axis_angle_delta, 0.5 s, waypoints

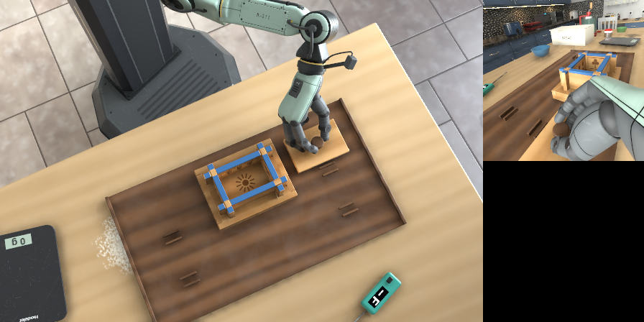R 637 6 53, 66 -9 -74, -14 -99 0, 22, tips 20 36 149, 31 77 150, 8 79 149, -13 49 72. Base. Camera 783 -400 1315, -18 19 -96, 72 69 0

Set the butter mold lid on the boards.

position: 0.2 -0.1 3.3; rotation: -0.46 0.26 0.85 0.4; gripper: 0.8; thumb: 0.1 0.7 -0.2; index: -0.1 -0.5 -0.2; middle: -0.1 -0.4 -0.1; ring: 0.0 0.2 -0.5
base: 0.0 0.0 0.0
